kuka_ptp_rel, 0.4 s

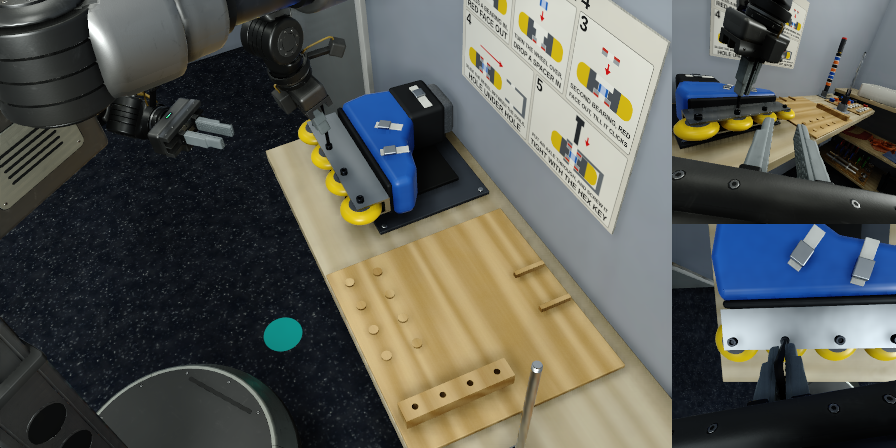R joints 82 19 -114 99 -69 -26 17, 512 -182 876, 23 -12 -97, -45 -89 0, 5. L joints 35 28 -92 86 9 28 39, 409 -39 882, 13 -99 0, -99 -13 0, 24. Torso joints 839. Camera -185 -747 1605, 52 43 -74, 51 -85 -13

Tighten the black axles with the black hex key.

R: PTP_REL {A1 1.01, A2 -6.46, A3 -0.34, A4 -7.31, A5 -2.91, A6 5.49, A7 14.50}
R: GRIP(0.4)
L: PTP_REL {A1 -0.08, A2 -0.04, A3 0.03, A4 -0.38, A5 0.05, A6 0.40, A7 0.06}
SET_torso({t1 1.1})
